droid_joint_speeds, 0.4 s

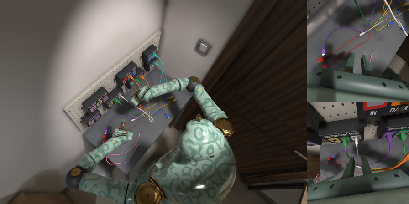R joints 87 23 -85 98 85 -91 84, 551 -32 1052, 48 17 -86, 34 -94 0, 20. L joints 91 42 -114 120 66 -51 55, 426 94 931, 30 -39 -87, -78 -62 1, 20. Torso joints 378. Base. Camera 103 288 2103, 29 -36 -89, -63 -77 11

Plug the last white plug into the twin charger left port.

[-0.32, 0.77, 0.20, 0.59, 0.21, 0.53, -1.64, 0.82, -0.01, -0.66, -0.19, -0.82, 1.25, 0.60, -2.37, 0.82, 0.000, 0.000, 0.000, 0.000]
